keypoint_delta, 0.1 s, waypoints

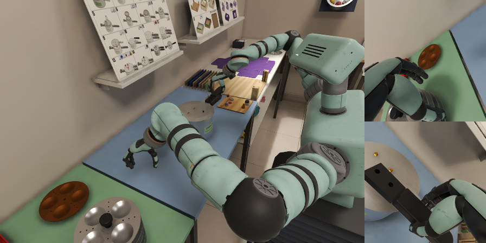R 147 479 952, 0 100 -1, -85 1 53, 30, tips 12 16 105, 17 59 105, 3 60 105. L -145 468 464, 0 100 0, 99 0 -11, 59, tips 12 -4 104, 18 -75 105, 3 -76 105. Base. Camera 685, -3 56 83, 100 5 0

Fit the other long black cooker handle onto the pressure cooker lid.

R502499550487501508512501493t500512498i500494499m500496499 L499500500505500499496500500t500500500i500500500m500500500 B499499500
